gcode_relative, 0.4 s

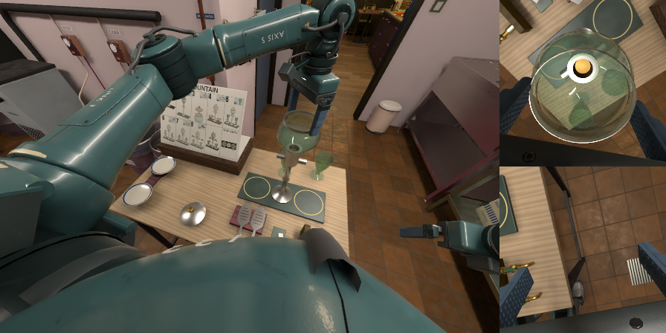R 363 -328 243, 34 1 -94, 1 -100 -1, 110. L 517 31 389, 0 0 -100, 76 65 0, 99. Base. Head 20 49. Camera 103 27 641, 62 23 -75, 35 -94 0

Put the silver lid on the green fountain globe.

T2 G91 G1 X0.0 Y0.0 Z0.0 A0.0 B0.0 C-0.1 S110.0
